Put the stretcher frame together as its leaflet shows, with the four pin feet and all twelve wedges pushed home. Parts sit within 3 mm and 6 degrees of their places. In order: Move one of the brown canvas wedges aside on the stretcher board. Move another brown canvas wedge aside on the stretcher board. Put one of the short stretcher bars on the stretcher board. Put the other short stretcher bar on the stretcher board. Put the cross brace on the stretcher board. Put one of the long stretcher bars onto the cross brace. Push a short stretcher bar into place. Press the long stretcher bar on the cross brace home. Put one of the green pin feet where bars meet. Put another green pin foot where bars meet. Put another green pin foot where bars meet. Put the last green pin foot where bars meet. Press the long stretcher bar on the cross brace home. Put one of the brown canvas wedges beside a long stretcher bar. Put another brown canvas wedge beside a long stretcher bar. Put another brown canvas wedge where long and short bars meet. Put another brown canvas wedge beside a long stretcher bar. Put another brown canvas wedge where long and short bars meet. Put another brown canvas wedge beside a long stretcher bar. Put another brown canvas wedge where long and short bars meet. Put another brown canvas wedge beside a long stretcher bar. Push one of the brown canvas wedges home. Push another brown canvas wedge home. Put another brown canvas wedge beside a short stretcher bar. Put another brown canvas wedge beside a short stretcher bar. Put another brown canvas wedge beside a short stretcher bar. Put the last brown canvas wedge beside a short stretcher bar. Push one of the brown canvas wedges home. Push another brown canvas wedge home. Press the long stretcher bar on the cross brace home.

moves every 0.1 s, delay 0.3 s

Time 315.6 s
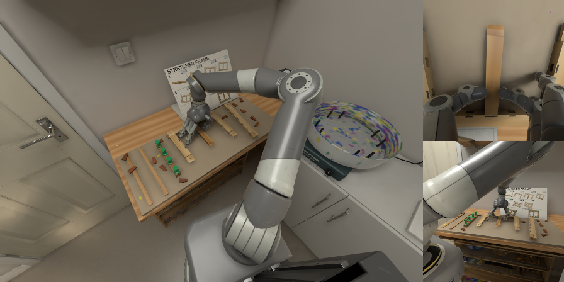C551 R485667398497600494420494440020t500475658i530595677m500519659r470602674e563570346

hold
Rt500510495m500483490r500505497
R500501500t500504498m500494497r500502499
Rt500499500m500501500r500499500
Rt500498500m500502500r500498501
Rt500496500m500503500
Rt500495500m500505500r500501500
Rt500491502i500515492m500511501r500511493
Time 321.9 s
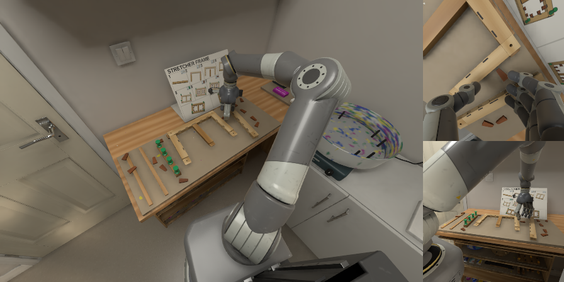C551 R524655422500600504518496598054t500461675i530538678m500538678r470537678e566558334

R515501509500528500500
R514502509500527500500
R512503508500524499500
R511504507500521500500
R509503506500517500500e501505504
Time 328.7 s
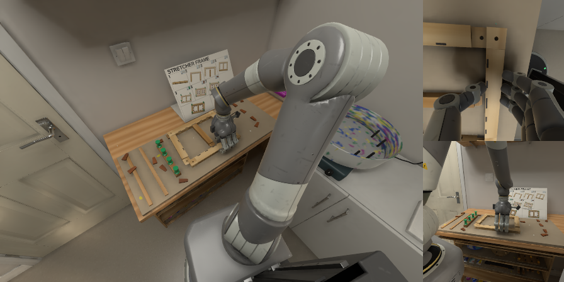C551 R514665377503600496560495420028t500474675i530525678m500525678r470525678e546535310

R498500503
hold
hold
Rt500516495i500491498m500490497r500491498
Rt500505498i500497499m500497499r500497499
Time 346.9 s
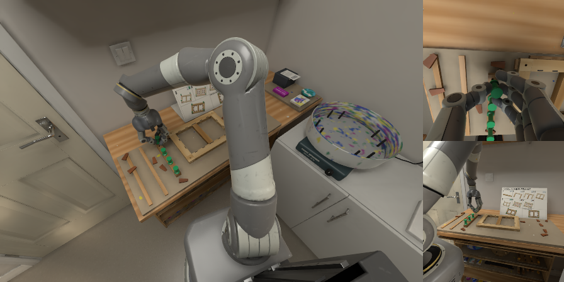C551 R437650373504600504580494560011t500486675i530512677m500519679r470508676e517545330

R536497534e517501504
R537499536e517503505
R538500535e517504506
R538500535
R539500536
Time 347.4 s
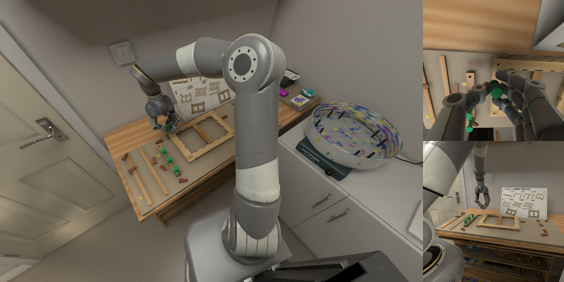C551 R451645386505600504580494560011t500486675i530512677m500519679r470508676e523544329

R538500536
R538500535
R538500536t500506498m500489496e515511511
R538499536e515512512
R538500535e512513512
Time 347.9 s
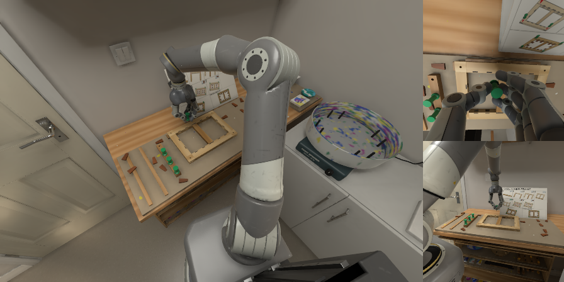C551 R472645406505600504580494560011t500486675i530512677m500519679r470508676e532547333

R536503534
R533506531
R528511526
R522515520
R515514514
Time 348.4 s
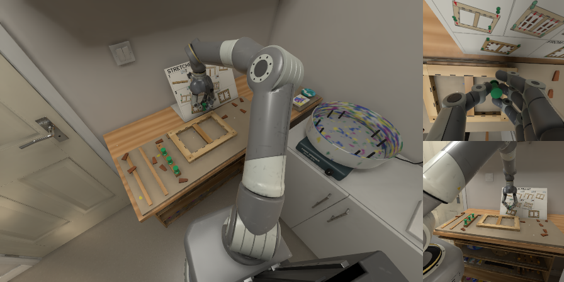C551 R494646427505600504580494560011t500485675i530512677m500519678r470508676e539555341

R509510509
R504504505
hold
R500500500
hold
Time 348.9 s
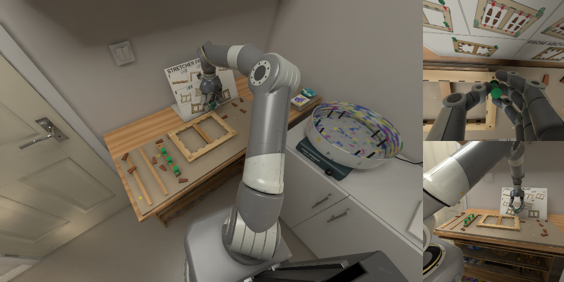C551 R501651434505600504580494560011t500485675i530512677m500519678r470508676e541560345

hold
R499502500501500499500
R498504499502500497500
R497505499503500495500
R496506500504501495500
R497508499503500496500e497500501
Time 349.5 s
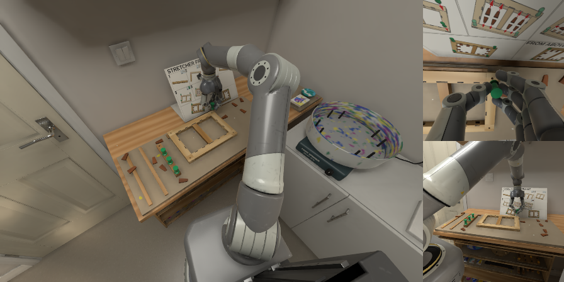C551 R501652434506600505580492560011t500485675i530512677m500519678r470508676e541560345

R499507500501500498500
R501506500
R500504500
R500503499
hold
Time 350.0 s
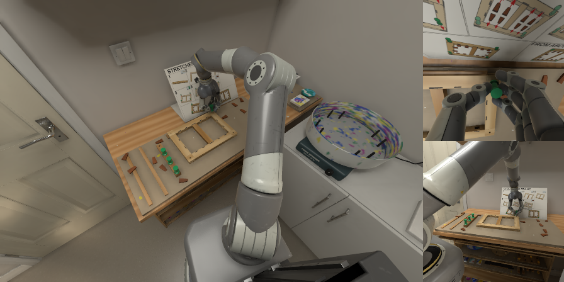C551 R500656434513599509579484559011t500485675i530512677m500519678r470508676e538560345

hold
R500501500
R500500500
R501497500
R501493499
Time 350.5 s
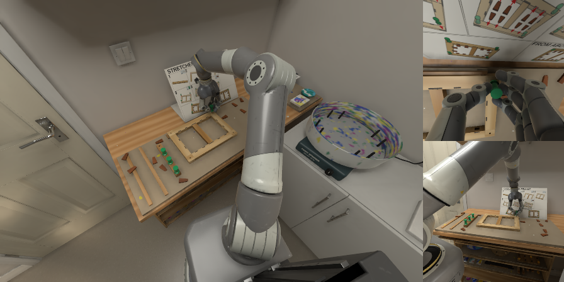C551 R500656434513599509579484559010t500485675i530512677m500519678r470508676e538560345

R502491500
R503492500
R503494500
R502497500
hold
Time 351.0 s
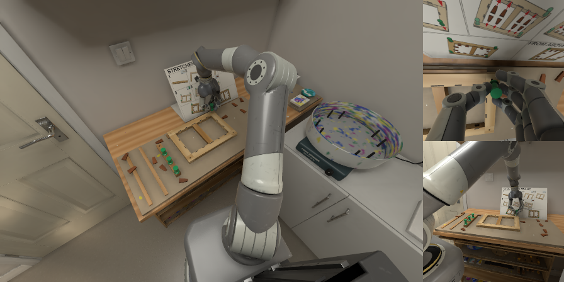C551 R501653434513599509579484559010t500485675i530512677m500519678r470508676e538559344

hold
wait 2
R498502500499500500500
R497505500
R497508501499500500500t500505498m500488496
R498508500499500500500
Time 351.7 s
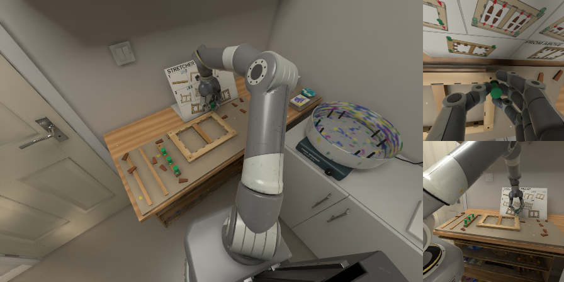C551 R501652434513599509579485559010t500485675i530512677m500519678r470508676e538558344

R499507500
R499506500
hold
hold
hold
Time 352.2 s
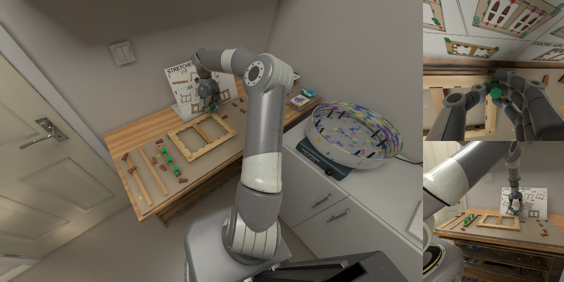C551 R500656434513599507579486559011t500485675i530512677m500518678r470508676e538560346

R500501500
R500503500
R500506500
R500506500
R500505500
R500504500
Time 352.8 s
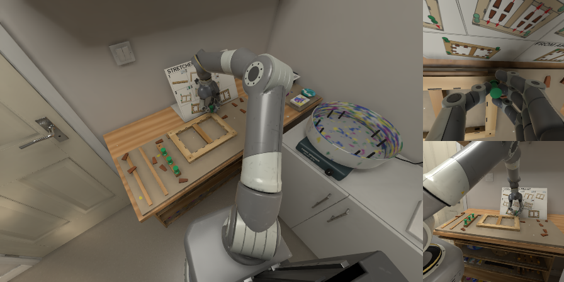C551 R500658434513599507579486559011t500485675i530512677m500518678r470508676e538561346

hold
R500501500
hold
hold
Rt500503499m500494498
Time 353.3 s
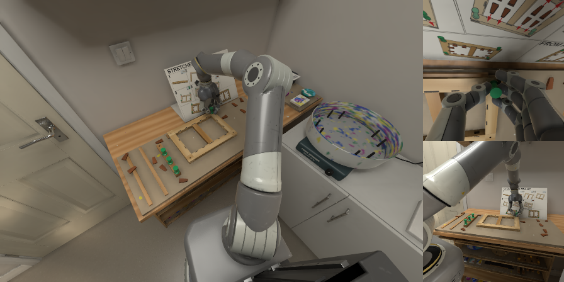C551 R500660434513599507579486560010t500485675i530512677m500518678r470508676e538562347

Rt500499500m500499500
Rt500498500i500502500m500501500r500502500
Rt500497500i500503500m500503500r500503500
Rt500496500i500505500m500504500r500505500
Rt500492500i500509501m500508500r500511501
Rt500490500i500510501r500514502
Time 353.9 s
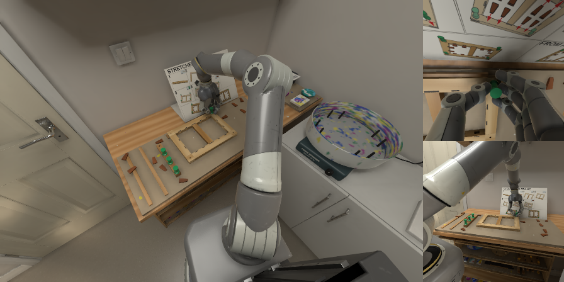C551 R500660434513599507579486559013t500483676i530513677m500520679r470508676e538562347

Rt500490500i500508501m500503500r500512502
Rt500491500
Rt500493501
R500499500t500494501i500502500r500502500
R500496500
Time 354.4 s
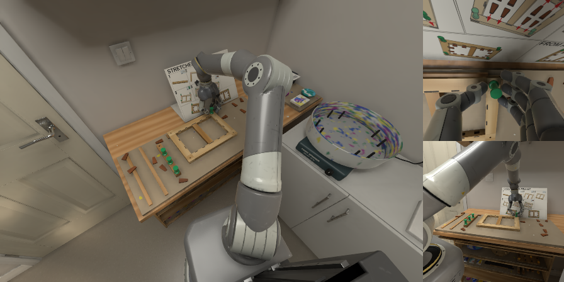C551 R500660434513599507579486559031t500473675i530524678m500527678r470524678e538562347

R499489499t500497501
R499477499t500502500
R496471495t500503500e499490492
R491472488t500504500e499487489
R484479477499500500500t500501500i500502500m500502500r500502500e497484485
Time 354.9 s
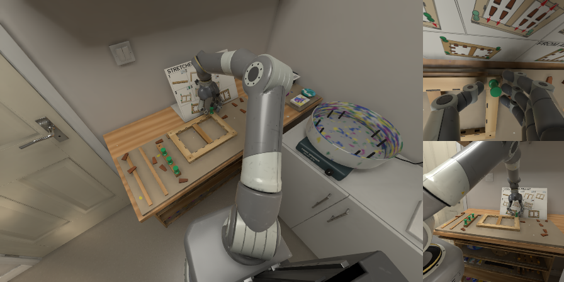C551 R500656433513599507579486559037t500467676i530527678m500527678r470526678e537559345

R474488465499500501500t500499500e497481482
R468495457t500499500
R466498454499500501500
R465500453498500502500
R464500453e494486483
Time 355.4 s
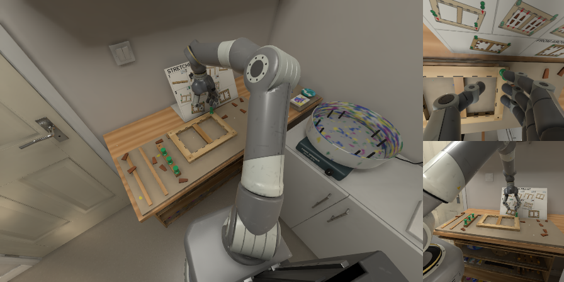C551 R493645424512599507579486560035t500470676i530528678m500528679r470528678e536552338

R465500453499500502500e494488484
R465500453499500502500e492488484
R465500453499500502500
R464500453499500502500
R465501454498500502500
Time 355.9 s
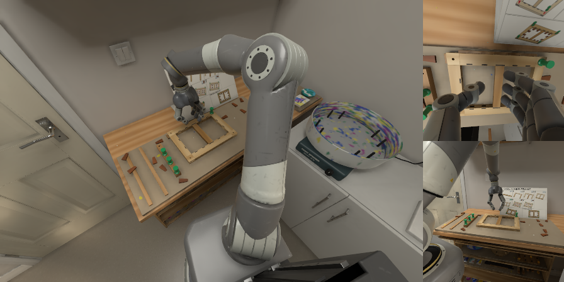C551 R473645398509599506579489560036t500470676i530529678m500529679r470528678e532543327

R466502455e490495491
R471506460499500501500e491498495
R475511467499500502500
R481513475
R488511484
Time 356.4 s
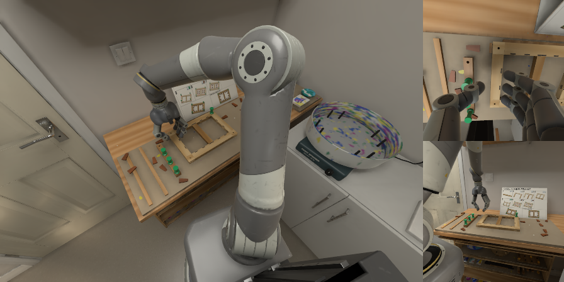C551 R454646372507600505580492560036t500470676i530529678m500529679r470528678e526538320

R493507491
R497503496
R500501499
hold
R500500500
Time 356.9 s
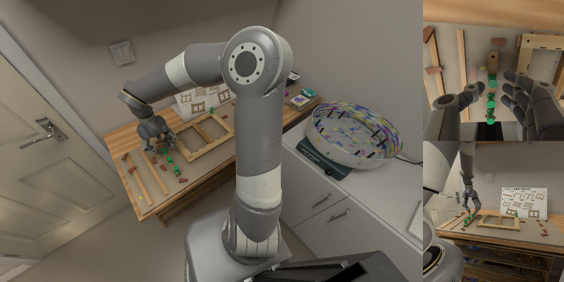C551 R445651360505600504580493560036t500470676i530529678m500529679r470528678e522538320

hold
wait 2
R500504500
R500510501
R500516501
R500518500
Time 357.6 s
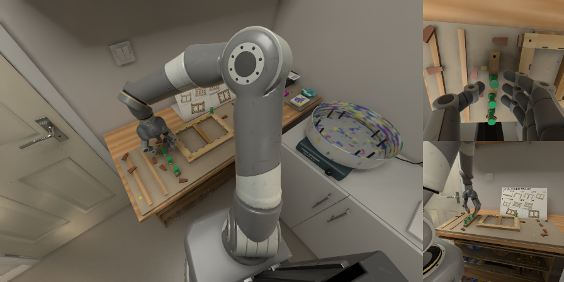C551 R445652359505600504580494560036t500470676i530529678m500529679r470528678e521538320

R500514500
R500507500
hold
hold
Rt500505500i500496500m500495500r500496500
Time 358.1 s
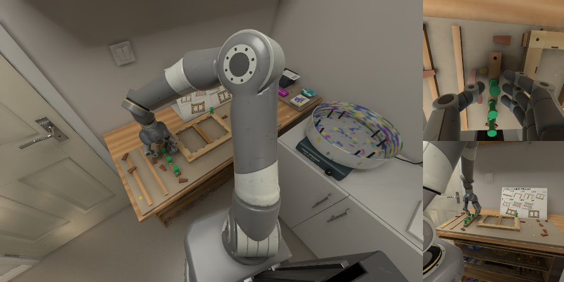C551 R445659359505600504580494560036t500470676i530529678m500529679r470528678e520540323

Ri500495500m500494500r500495500
Rt500505500m500494500
Rt500505500i500495500m500494500r500495500
Rt500505500i500495500m500494500r500495500
Rt500505500i500495500m500494500r500495500
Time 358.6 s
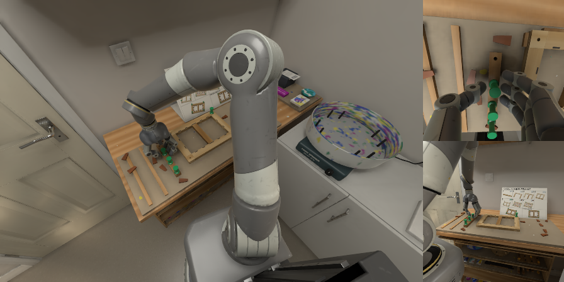C551 R445660359505600504580494560028t500473676i530525678m500524679r470525678e520541324

Rt500505500i500495500m500494499r500495500
Rt500505500i500495500m500494499r500495500
Rt500505500i500495500m500499500r500495500
Rt500500499i500495500r500496500
Rt500503498i500500499m500496498r500500499
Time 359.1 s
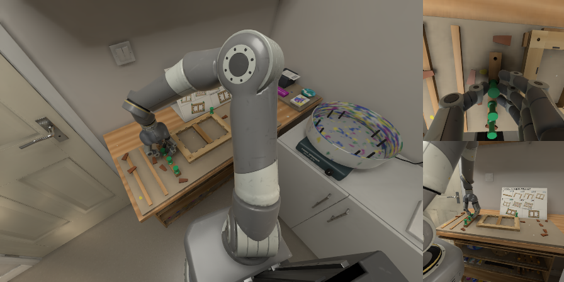C551 R445660359505600504580494560013t500480676i530517678m500516678r470517678e520541324

Rt500506497i500499499m500493498r500499499
Rt500510497i500499499m500493498r500498499
Rt500509497i500498499m500493498
R500500500m500492497r500498499
Ri500498500m500490497
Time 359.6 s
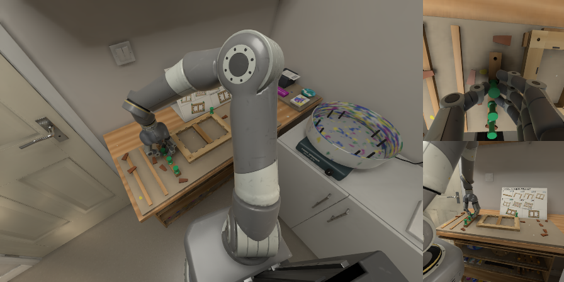C551 R445660359505600504580494560011t500482675i530514677m500517679r470514677e520541324

Rt500506498r500499500
Ri500499500r500499500
R500497500
R500493500
R500484500e505496495
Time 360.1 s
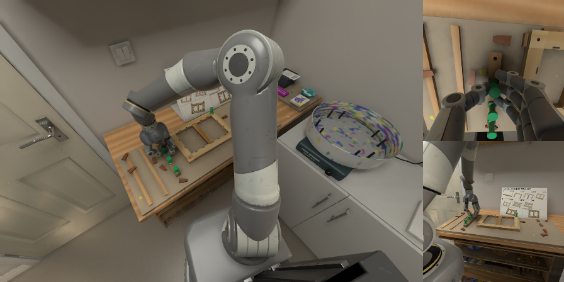C551 R445660360505600504580494560009t500485675i530511677m500517679r470511677e520541324

R500475502t500506498i500499500m500490496r500499500
R501471508
R501474516
R502483530
R504492542
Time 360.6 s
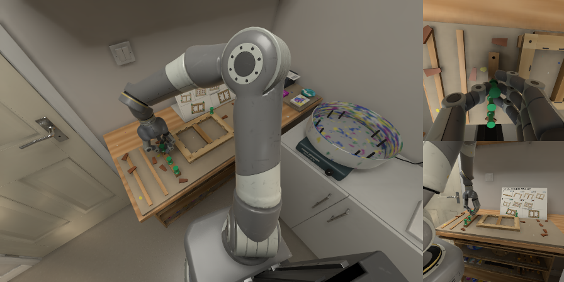C551 R445651360505600504580494560009t500485675i530511677m500517679r470511676e522539321

R504501546e499517527
R504507545e498520528
R504512539e496519524
R503515531501500499500e496516519
R502513521m500487496
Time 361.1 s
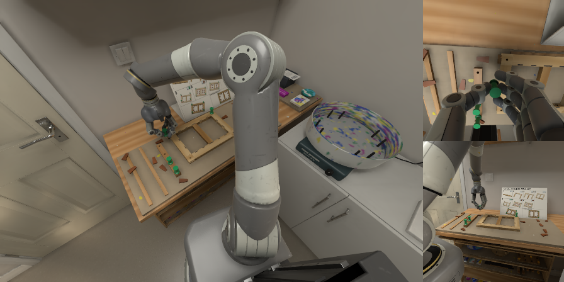C551 R447646382505600503580494560010t500485675i530510677m500518679r470510676e522545329

R501509514
R500504507
R500502502
hold
R501500500
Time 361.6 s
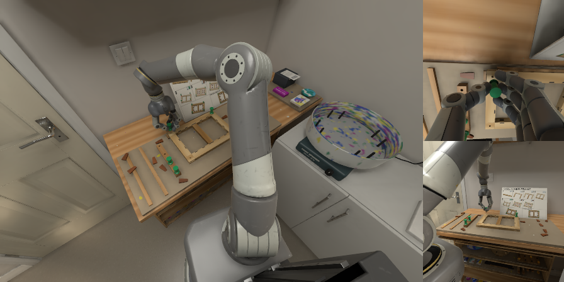C551 R448652393506600503580493560010t500484675i530510677m500518679r470510676e520550336

hold
hold
hold
R498503500501500499500
R497506500502500498500
R497508499502500498500
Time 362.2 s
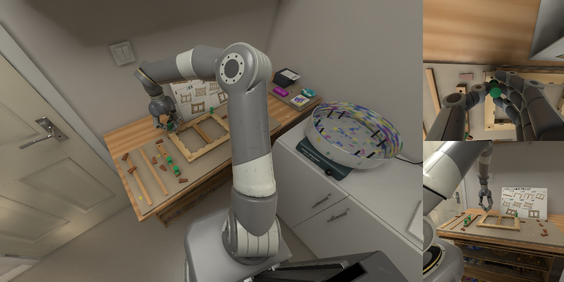C551 R448652393506600504580493560010t500484675i530510677m500518679r470510676e520551337

R498508499502500498500
R499507500
R500505500
hold
R500500500
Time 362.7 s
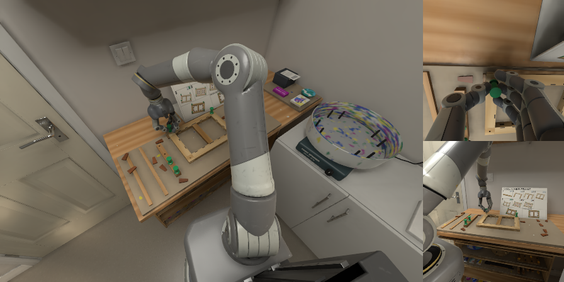C551 R446656393509599507579489560010t500484675i530510677m500518679r470510676e517552337

hold
Rt500506498m500486494
R501500500
R501502500
R500503500
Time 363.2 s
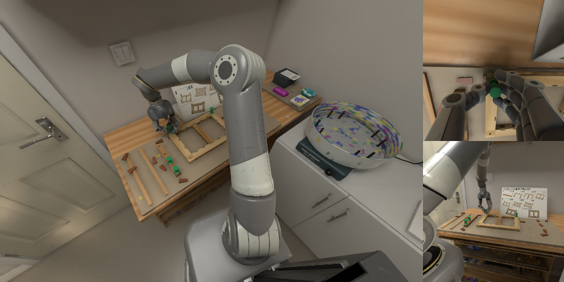C551 R447657393509599507579488560010t500484675i530510677m500518679r470510676e517552337

R500505500
R500506500
R500506500
R500505500
hold
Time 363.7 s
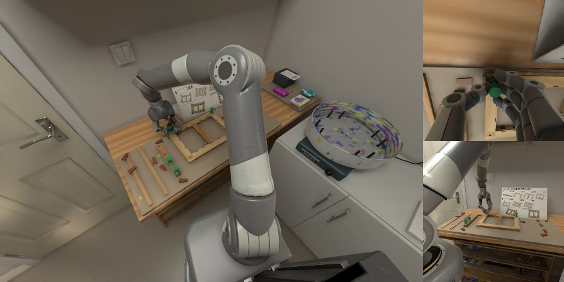C551 R447659393509599507579488560010t500484676i530510677m500517679r470510676e517552338

hold
Rt500504499m500490496
Rt500501500m500497499
Rt500499500i500501500m500501500r500501500
Rt500498500i500503500m500502500r500503500
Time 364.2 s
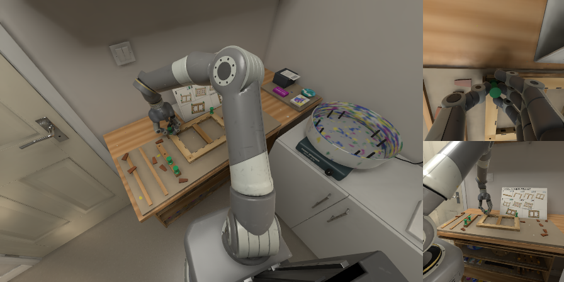C551 R447660393509599507580488560010t500484676i530510677m500517679r470510676e516553338

Rt500496500i500504500m500503500r500504500
Rt500495500i500505500m500504500r500505500
Rt500489500i500512501m500508499r500512501
Rt500491500i500511501m500506499r500512501
Ri500509501m500503499r500509501
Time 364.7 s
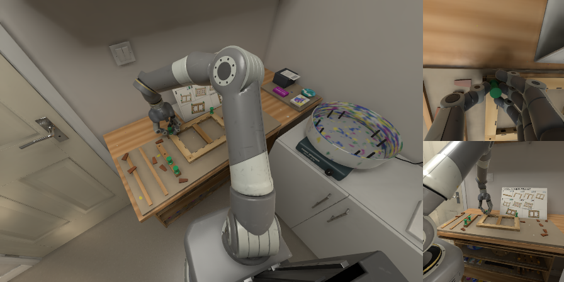C551 R447660393509599507579488560018t500480676i530514676m500521679r470514676e516553338

hold
hold
R500497500
R500493499
R501485498
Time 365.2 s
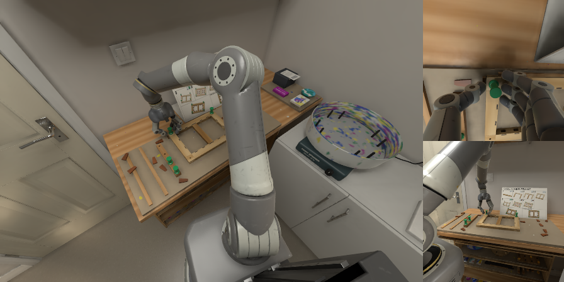C551 R447660393509599507579488560032t500472676i530526678m500526678r470525678e516553338

R501478494t500498500i500503501m500502500r500503501e506492492
R503478483499500501500e509487486
R505483471i500502500r500502500e510481479
R506489458499500501500e511478474
R507496449499500501500e512477470
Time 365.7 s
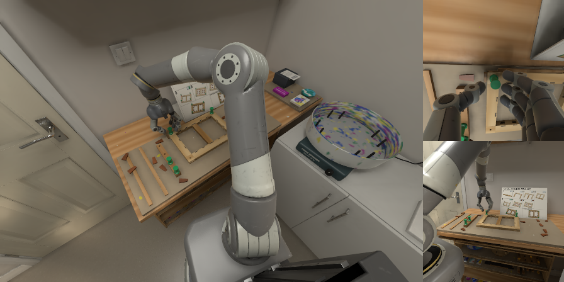C551 R447653391509599507580489560033t500471676i530527678m500527678r470527678e518550336

R509499445498500501500e511478467
R509500445498500501500e510479466
R507502449498500501500e507483468
R506504456498500501500e504487472
R505506469
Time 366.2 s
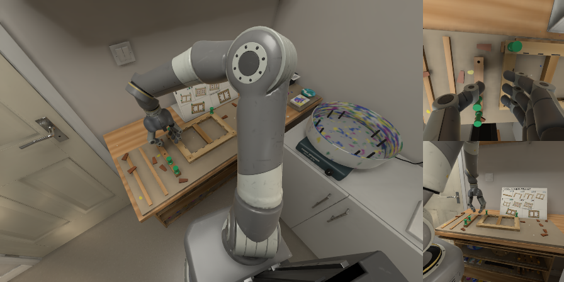C551 R451649366506600506580492560035t500470676i530528678m500528678r470528678e524538321

R503505482
R501503492
R500501497499501501500
hold
hold
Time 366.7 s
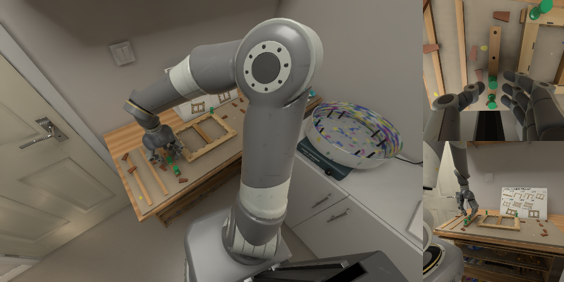C551 R454651347505600504580493560036t500470676i530528678m500528678r470528678e526532307

hold
R501505500
R501510500
R500515500500499500500
R500518500
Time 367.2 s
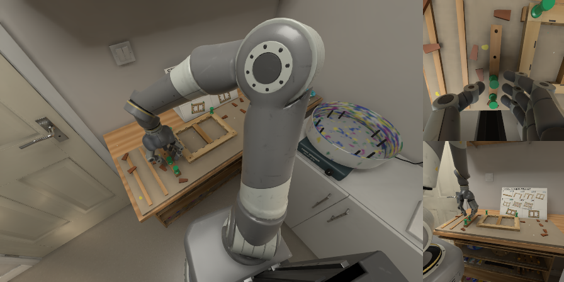C551 R453652347504600504580494559036t500470676i530528678m500528678r470528678e526531307

R500514500
R500508500500500500500
hold
hold
Rt500504500i500496500m500495500r500496500
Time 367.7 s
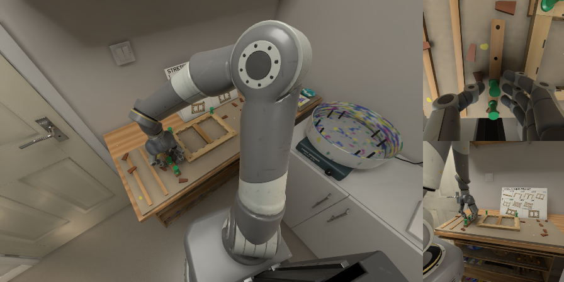C551 R454659347505600503580494560036t500470676i530528678m500528678r470528678e525534312

Rt500505500i500495500
Rt500505500i500495500m500495500r500496500
Rt500505500i500495500m500495500r500496500
Rt500505500i500495500m500495500r500496500
Rt500505500i500495500m500495500r500496500
Rt500505500i500495500m500495500r500496500
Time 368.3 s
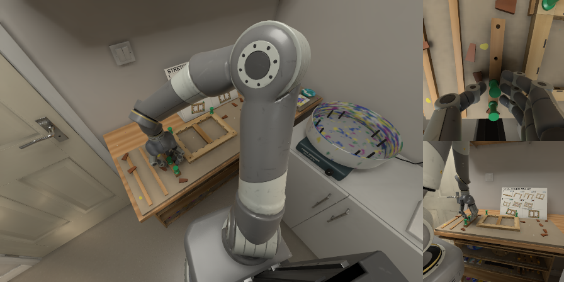C551 R454660347505600503580494560027t500474676i530524678m500524678r470525678e525534312

Rt500505500i500495500m500495500r500496500
Rt500505500i500495500m500499500r500496500
R500500500t500505500i500496500r500496500
Rt500499500m500500499r500496500
Rt500502499m500496499r500500499
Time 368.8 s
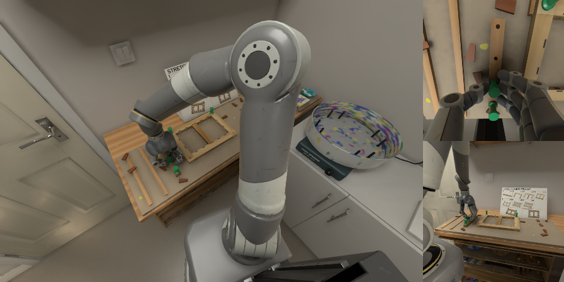C551 R454660347505600503580494560013t500481676i530516678m500518679r470518678e525534312

Rt500505498i500498499m500494498r500499499
Rt500509496i500497498m500493498r500498499
Rt500510496i500497498m500493498
hold
Rt500507497m500491497
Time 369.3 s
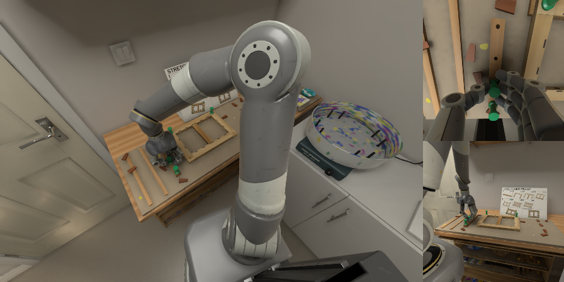C551 R454660347505600503580494560012t500483676i530513678m500518678r470515677e525534312

Ri500499500r500499500
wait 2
R500497500
R500493500
R500483500e504496491
R502474500e506493484
